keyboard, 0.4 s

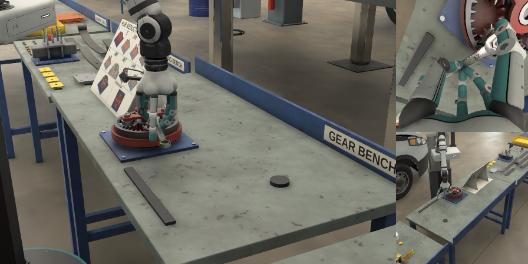R -112 480 1281, 0 100 0, 97 0 22, 7, tips 0 -11 145, 90 -29 145, 6 10 146, -6 10 146, -89 -29 145. Base. Camera 584, -1 37 93, 100 2 0

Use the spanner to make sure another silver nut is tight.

> a22 s3 e15 x7
